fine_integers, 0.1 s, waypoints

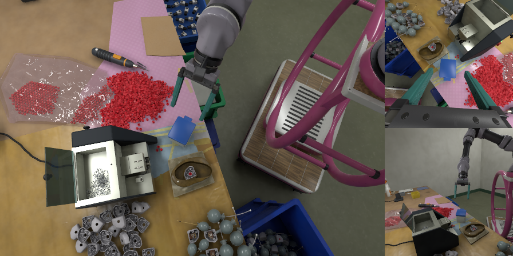R 543 -539 911, 57 0 -82, 2 -100 1, 80. Camera 760 -444 1505, -28 -9 -96, -47 88 5
54262,-53894,91062,29934,440,9300,8000

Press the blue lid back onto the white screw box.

53682,-53852,92654,29943,464,9330,8000
